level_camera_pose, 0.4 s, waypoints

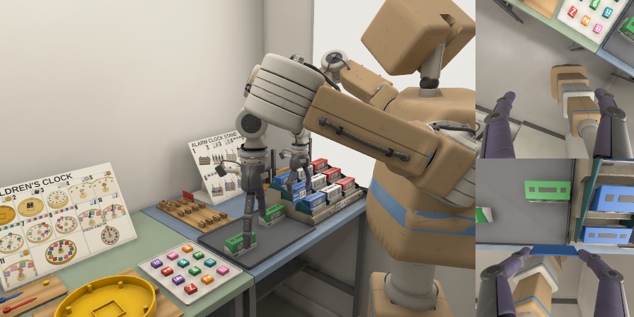R 207 483 1179, 0 100 0, 73 0 69, 75, tips 0 -47 146, 0 45 147. L 27 364 699, 0 100 0, 28 0 96, 126, tips 0 75 146, 0 -74 147. Base. Camera 636, -1 29 96, 100 3 0
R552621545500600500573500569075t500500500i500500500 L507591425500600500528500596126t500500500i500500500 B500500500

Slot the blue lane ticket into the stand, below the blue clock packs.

R552621545500600500573500569060t500508499i500488499 B503525451
